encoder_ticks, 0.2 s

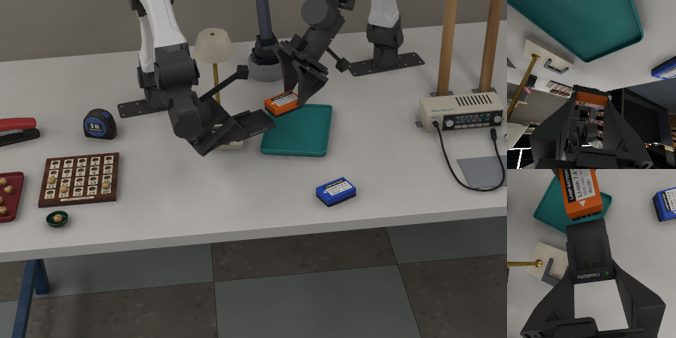R joints 1 22 94 75 59 74, 376 -172 105, -16 51 -84, 97 25 -4, 65. L joints 43 9 99 32 69 -22, 346 -30 134, 19 -66 -72, 96 29 -1, 48. Camera 1859 -479 1105, -79 18 -59, 26 97 -5
2057,2297,3115,2900,2720,2890,65,2541,2151,3180,2410,2839,1799,48

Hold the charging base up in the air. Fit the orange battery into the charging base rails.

2057,2297,3115,2900,2720,2890,55,2544,2152,3177,2411,2829,1787,38
